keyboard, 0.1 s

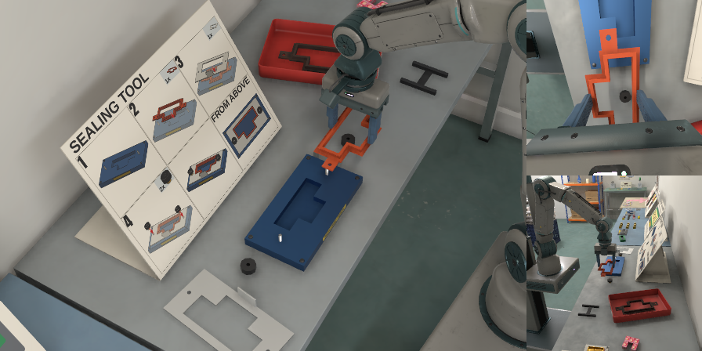R 130 1102 1046, 0 100 -1, -86 1 52, 71. Base. Camera 1194, -2 76 65, 100 3 0

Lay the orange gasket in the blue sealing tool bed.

> a15 f1 s20 x11
